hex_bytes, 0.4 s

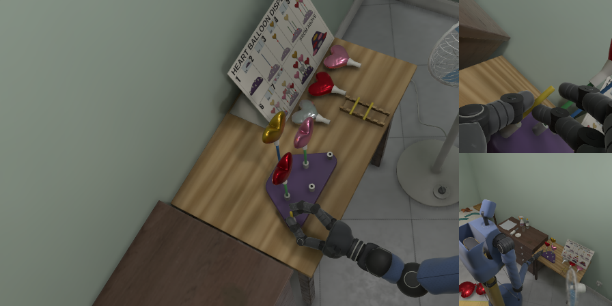R -42 1441 480, -85 0 52, 39 -67 63, 13, tips 0 -13 177, 15 38 178, -15 6 175. Base. Camera 1526, -14 89 43, 99 16 0

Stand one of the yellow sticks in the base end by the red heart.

7AC7A4804800800800FFF800800800800800800800800800800800800
